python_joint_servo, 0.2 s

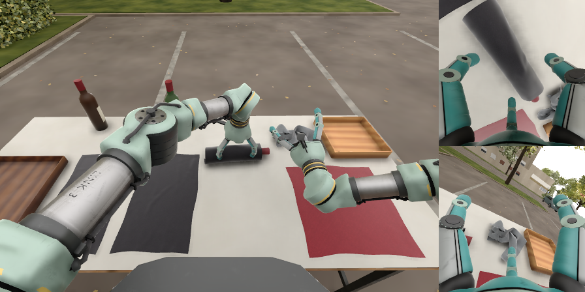R joints 80 47 -124 113 -6 -94 -117, 621 -257 1006, 100 1 1, 1 -100 0, 142, tips 0 -82 147, 71 41 146, -71 41 147. L joints 83 -9 -99 40 -125 87 33, 644 -58 901, 20 2 -98, 97 10 20, 121, tips 0 69 147, 59 -34 147, -59 -34 147. Torso joints 410. Base. Head 0 45. Camera 108 -2 1447, 70 0 -71, 0 -100 0
right.servo_j([1.404, 0.823, -2.169, 1.976, -0.111, -1.639, -2.040])
right.gripper.move(0.142)
right.move_thumb(0.000, -0.082, 0.147)
right.move_index(0.071, 0.041, 0.146)
right.move_middle(-0.071, 0.041, 0.147)
left.servo_j([1.444, -0.162, -1.726, 0.705, -2.176, 1.517, 0.577])
left.gripper.move(0.121)
left.move_thumb(0.000, 0.069, 0.147)
left.move_index(0.059, -0.034, 0.147)
left.move_middle(-0.059, -0.034, 0.147)
torso.move(0.410)
base.move(0.000, 0.000, 0.000)
head.move(0.002, 0.784)

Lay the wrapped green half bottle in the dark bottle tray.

right.servo_j([1.388, 0.820, -2.163, 1.964, -0.123, -1.637, -2.036])
right.move_thumb(0.000, -0.083, 0.147)
left.servo_j([1.433, -0.168, -1.722, 0.691, -2.184, 1.511, 0.573])
left.move_index(0.059, -0.034, 0.146)
left.move_middle(-0.060, -0.034, 0.146)
torso.move(0.386)
head.move(0.003, 0.784)
